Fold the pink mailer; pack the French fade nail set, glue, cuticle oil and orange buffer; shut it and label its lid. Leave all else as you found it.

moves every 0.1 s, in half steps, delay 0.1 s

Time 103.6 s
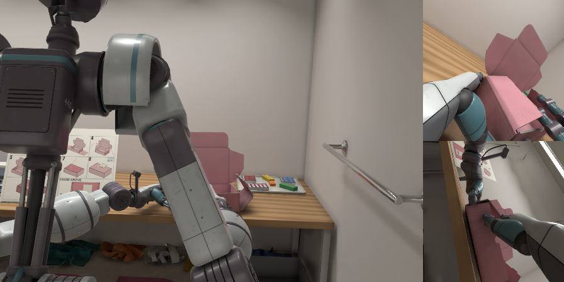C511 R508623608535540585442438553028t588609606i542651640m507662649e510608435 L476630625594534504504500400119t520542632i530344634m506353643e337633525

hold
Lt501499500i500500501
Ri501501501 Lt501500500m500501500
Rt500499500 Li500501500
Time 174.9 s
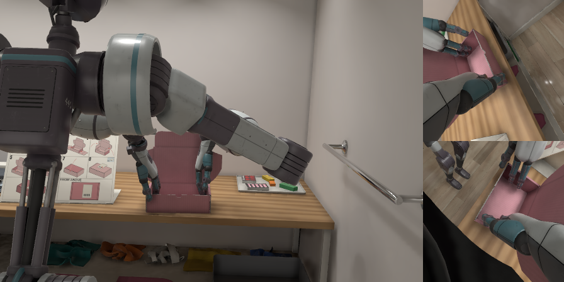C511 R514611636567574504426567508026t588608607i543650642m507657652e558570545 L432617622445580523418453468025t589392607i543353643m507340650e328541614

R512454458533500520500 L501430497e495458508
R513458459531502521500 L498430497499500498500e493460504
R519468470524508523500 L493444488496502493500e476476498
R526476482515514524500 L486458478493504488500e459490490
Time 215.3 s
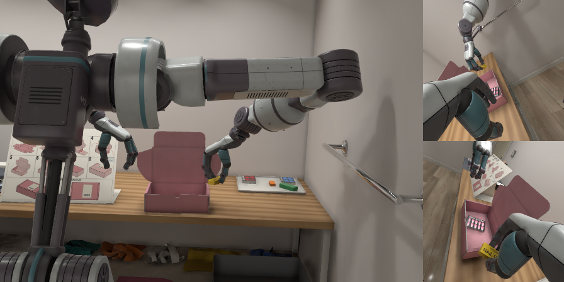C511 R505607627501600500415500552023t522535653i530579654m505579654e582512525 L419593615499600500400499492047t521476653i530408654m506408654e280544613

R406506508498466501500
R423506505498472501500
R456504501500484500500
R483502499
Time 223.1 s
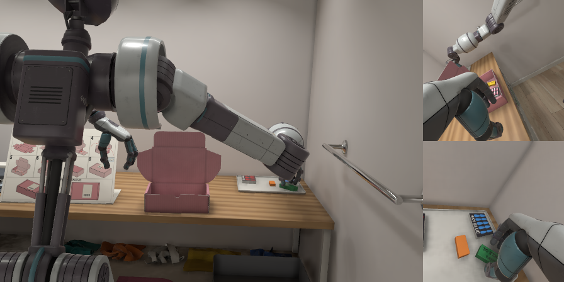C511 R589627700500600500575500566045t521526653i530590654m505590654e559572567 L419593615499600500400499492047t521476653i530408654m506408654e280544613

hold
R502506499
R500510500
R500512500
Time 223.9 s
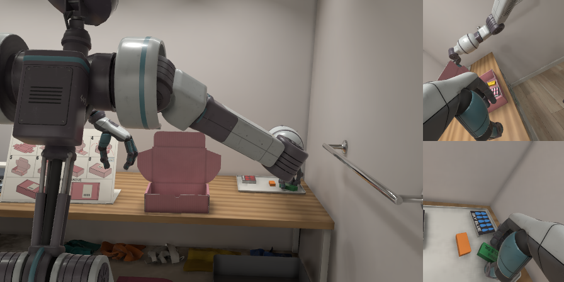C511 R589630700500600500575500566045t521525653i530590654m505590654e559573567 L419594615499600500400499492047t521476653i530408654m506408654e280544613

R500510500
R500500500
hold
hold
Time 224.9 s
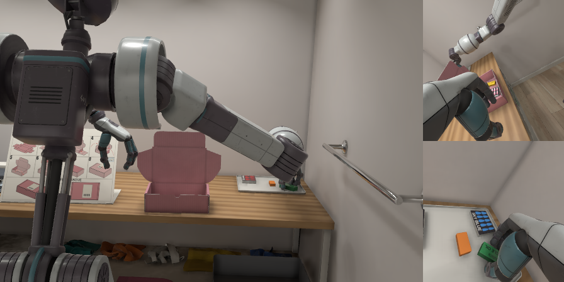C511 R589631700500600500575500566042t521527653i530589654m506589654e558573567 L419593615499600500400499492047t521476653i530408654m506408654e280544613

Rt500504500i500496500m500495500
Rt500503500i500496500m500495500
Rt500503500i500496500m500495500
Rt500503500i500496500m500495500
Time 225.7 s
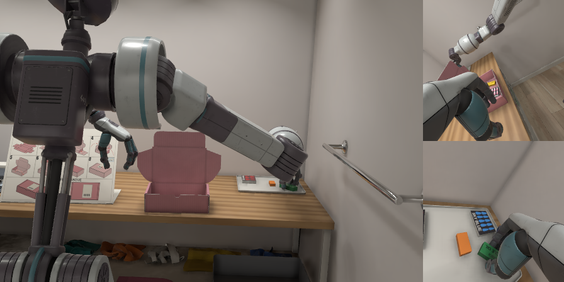C511 R589631700500600500575500566028t522532653i530580655m506580655e558573567 L419593615499600500400499492047t521476653i530408654m506408654e280544613

Rt501511498i500496499m500496499
Rt501513497i500494498m500496498
hold
Ri500492498m500495498
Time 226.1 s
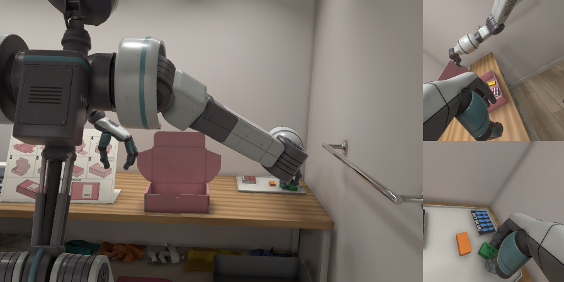C511 R589631700500600500575500566025t522534653i530580654m506580654e558573567 L419594615499600500400499492047t521476653i530408654m506408654e280544613

hold
hold
R500464500
R498426497500498500500
R489402481500490500500
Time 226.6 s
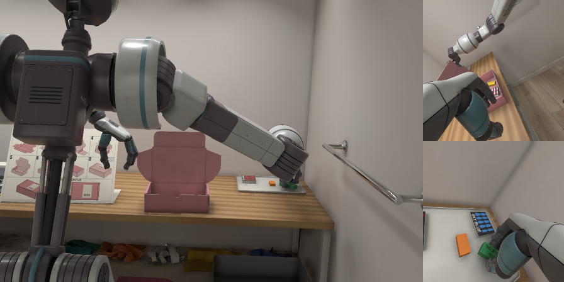C511 R589626701500600500575500566025t522534653i530580654m506579654e559573567 L419594615499600500400499492047t521476653i530408654m506408654e280544613

R473408460498482501500
R462424441498474501500
R452444429500466500500e555442413
R448472422498462501500e554432404
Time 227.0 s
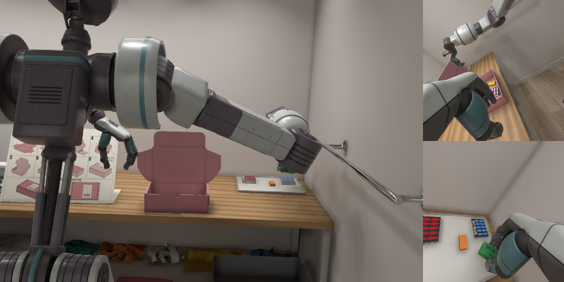C511 R583608691501600500564499577025t522534653i530580654m506579654e567565557 L419594615499600500400499492047t521476653i530408654m506408654e280544613

R448490419499460503500
R448498419499460503500
R448500419499462503500
R451500427498466504500
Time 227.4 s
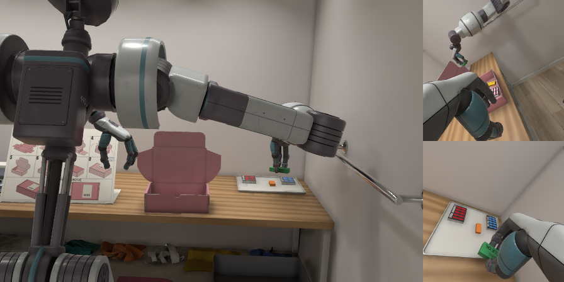C511 R572606674502600501540499592025t522534653i530580654m506579654e577549537 L419594615499600500400499492047t521476653i530408654m506408654e280544613

R453500435498468504500
R453500435499468503500e513332478
R449500428499464503500e500326488
R444498424499462503500
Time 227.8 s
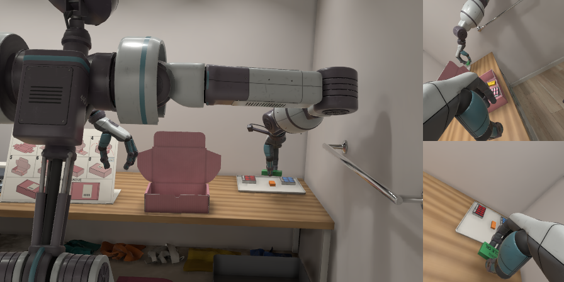C511 R562606660502600500517499599025t522534653i530580654m506579654e582519528 L419593615499600500400499492047t521476653i530408654m506408654e280544613

R441504421498462504500
R438500425499462503500
R435502427499462503500
R432502431498462501500
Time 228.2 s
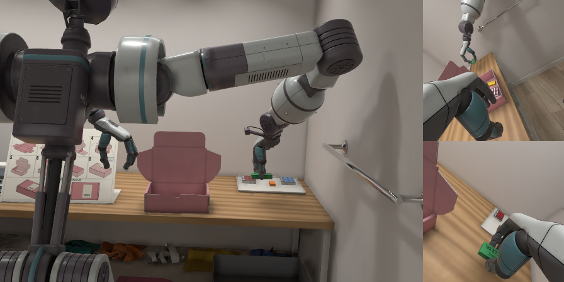C511 R549606644501600501489499599025t522534653i530580654m506579654e579491526 L419594615499600500400499492047t521476653i530408654m506408654e280544613

R430502435497462502500
R425502445497460502500e479444520
R418502458499460503500e496492500
R411504470499462503500
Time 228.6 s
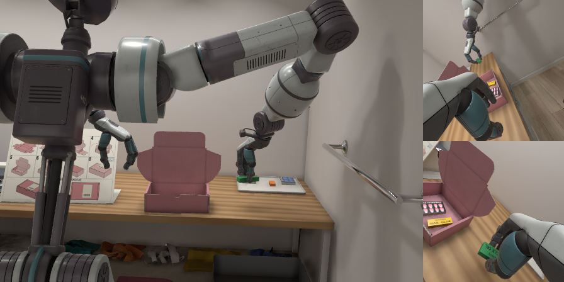C511 R534606632501600500462500592025t522534653i530580654m506579654e575477528 L419594615499600500400499492047t521476653i530408654m506408654e280544613

R408500483498462501500
R403504491498460501500
R403502498499462503500
R404500500499464503500
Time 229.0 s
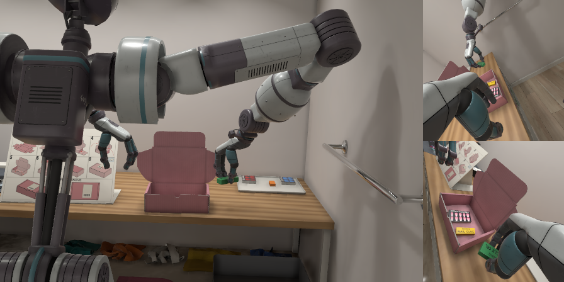C511 R515606628501600500437500578025t522534653i530580654m506579654e578485528 L419593615499600500400499492047t521476653i530408654m506408654e280544613

R413500499498466501500
R421502497498468501500
R431502498499474503500
R437502501501478502500e496662498
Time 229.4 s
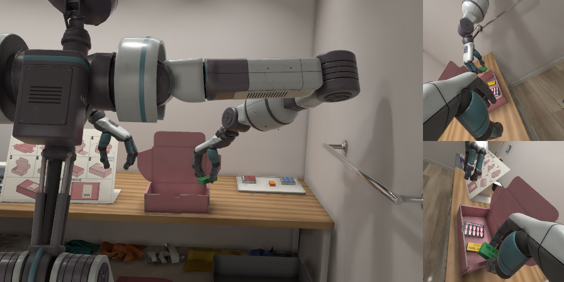C511 R497606628501600500420501560025t522534653i530580654m506579654e582509529 L419593615499600500400499492047t521476653i530408654m506408654e280544613

R438502502500478500500e487652510
R432504504500476500500e476646526
R419506505498474501500
R408506507498472501500
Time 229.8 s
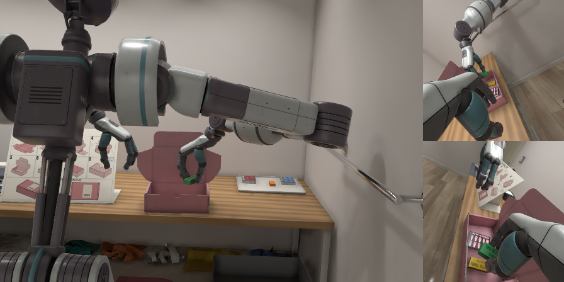C511 R483607628500600500411500546025t522534653i530580654m506579654e579542530 L419593615499600500400499492047t521476653i530408654m506408654e280544613

R411506507500472500500
R424506506500476500500
R454504505500486500500
R484502500
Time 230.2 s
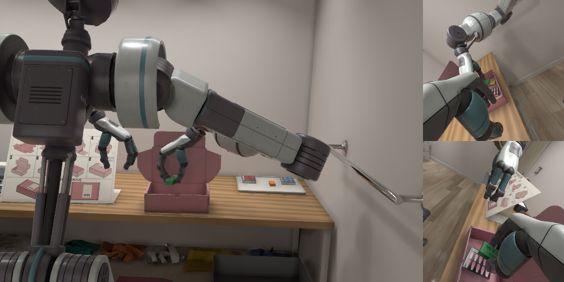C511 R465608629500600500404500529025t522534653i530580654m506579654e569567543 L419594615499600500400499492047t521476653i530408654m506408654e280544613

hold
hold
hold
hold
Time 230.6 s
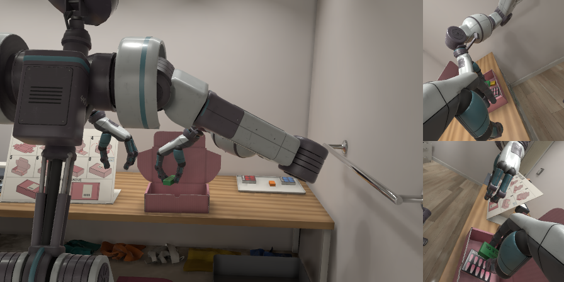C511 R465608629500600501404500528025t522534653i530580654m506579654e568569545 L419593615499600500400499492047t521476653i530408654m506408654e280544613

R501536502
R503568501
R502576499
R502562499
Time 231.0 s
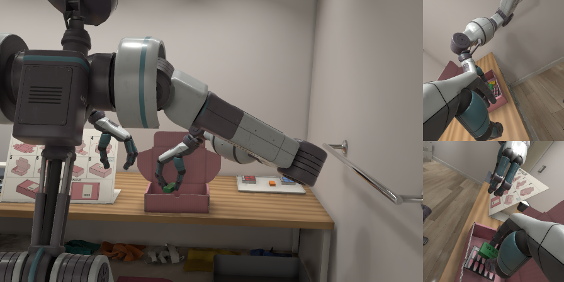C511 R465617630500600500404500528025t522534653i530580654m506579654e567571544 L419594615499600500400499492047t521476653i530408654m506408654e280544613

R500550500
R500538500
R500520500
hold
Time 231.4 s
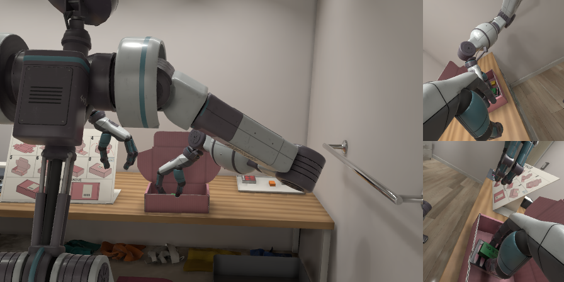C511 R465627630500600500404500528025t522534653i530580654m506579654e566575541 L419593615499600500400499492047t521476653i530408654m506408654e280544613

hold
hold
Rt500506499i500496499m500498500
Rt499500500i500499500m500499500
Rt500499500i500501500m500501500
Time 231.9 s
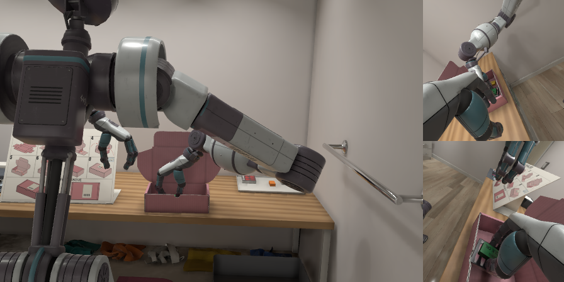C511 R465627629500600500404500528026t522534653i530580654m506580655e566575541 L419594615499600500400499492047t521476653i530408654m506408654e280544613

hold
Rt501500500i500501500m500501500
Rt500499500i500501500m500501500
Rt500496500i500505500m500504500
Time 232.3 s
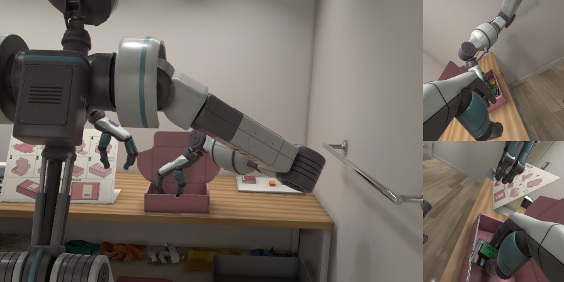C511 R465627629500600500404500528029t522532653i530581655m506581655e566575541 L419594615499600500400499492047t521476653i530408654m506408654e280544613

Rt500496500
Rt500498500m500505500
hold
hold
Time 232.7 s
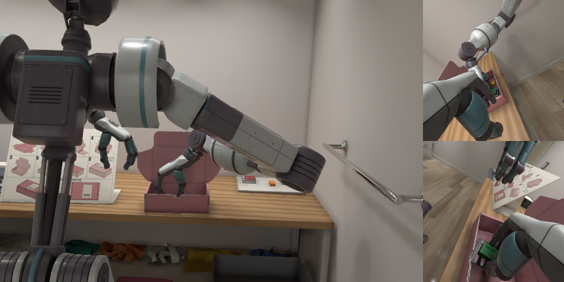C511 R465627629500600500404500528037t522529653i530586655m506586655e566575541 L419594615499600500400499492047t521476653i530408654m506408654e280544613

hold
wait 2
R500462500
R502424499
R516408500500508500500
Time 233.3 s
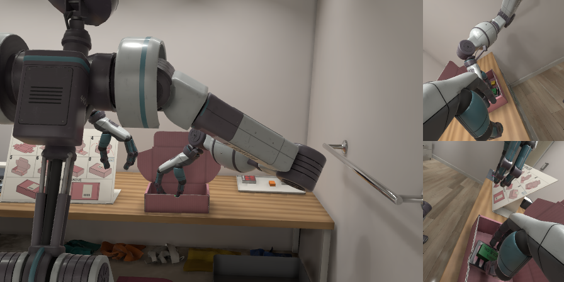C511 R465622629500600501404500528038t522529653i530586655m506587655e566574541 L419594615499600500400499492047t521476653i530408654m506408654e280544613

R532418495498516501500
R552442494500528500500
R569470491500536500500
R574486490500538500500
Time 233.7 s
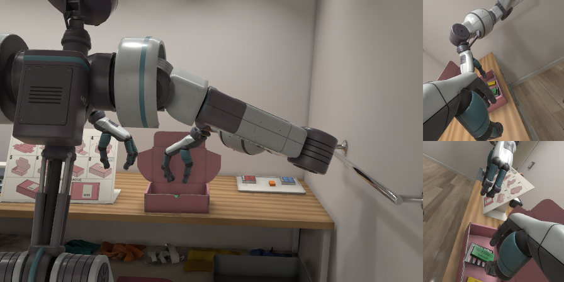C511 R474607628501600500409500542038t522529653i530586655m506587655e573561538 L419594615499600500400499492047t521476653i530408654m506408654e280544613

R573490493500536500500
R565492496500534500500
R557494498500530500500
R556496499500528500500e505326501
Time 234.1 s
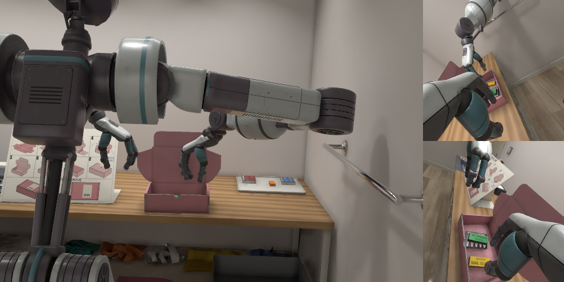C511 R488605627500600500423500564038t522529653i530586655m506587655e581532528 L419593615499600500400499492047t521476653i530408654m506408654e280544613

R564496501502532499500
R574496502502536499500
R577500500500538500500
R578500502500540500500
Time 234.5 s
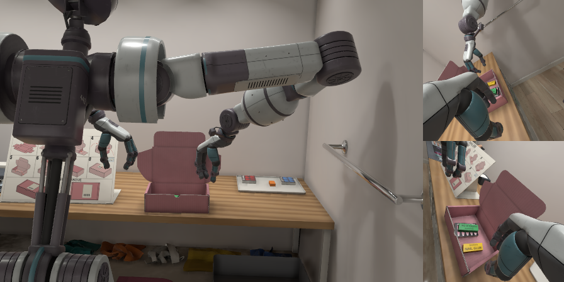C511 R502605627500600500441500581038t522529653i530586655m506587655e580498528 L419594615499600500400499492047t521476653i530408654m506408654e280544613

R578500502500540500500
R577500503502540499500
R577500503502538499500
R575500504499538498500
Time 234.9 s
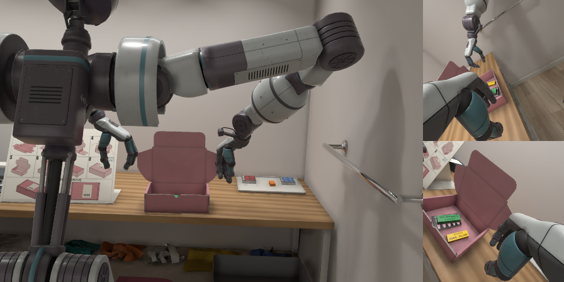C511 R518605628500600500467500594038t522529653i530586655m506587655e578488523 L419594615499600500400499492047t521476653i530408654m506408654e280544613

R571500509499540498500
R567500518501540497500
R562500528501538497500
R556500538499538498500
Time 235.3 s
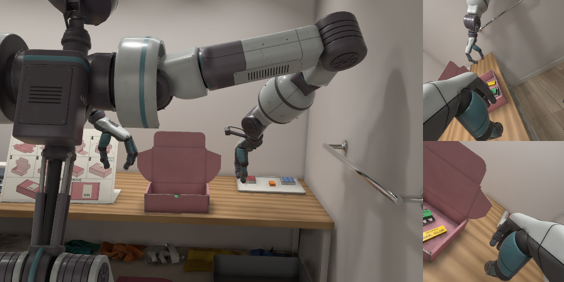C511 R533604630500600500495500600038t522529653i530586655m506587655e578488517 L419593615499600500400499492047t521476653i530408654m506408654e280544613

R547500551500540500500
R544502560499540498500
R541502564501538497500
R539500565501538497500
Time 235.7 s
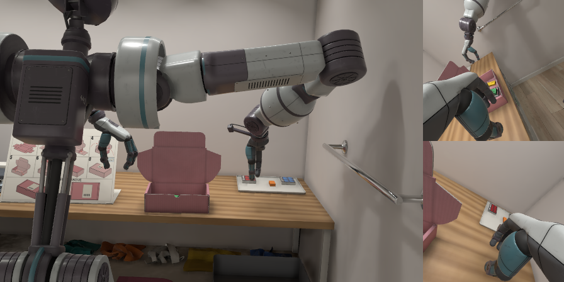C511 R544605641500600499523501597038t522529653i530586655m506587655e580498519 L419593615499600500400499492047t521476653i530408654m506408654e280544613

R539500565501540497500
R538500566499540498500
R533500566500538500500
R530502568501538497500
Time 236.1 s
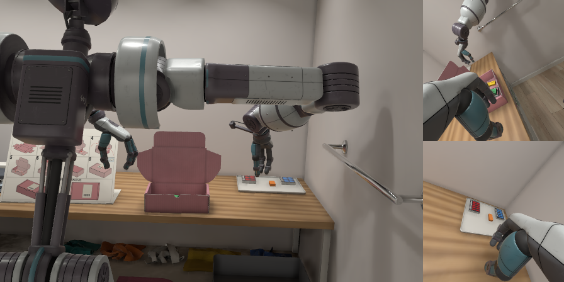C511 R553604655499600499550501586038t522529653i530586655m506587655e582516526 L419593615499600500400499492047t521476653i530408654m506408654e280544613

R527502572501540497500
R525502572499540498500
R523502573499538498500e469598580
R521502574501538497500e463588586
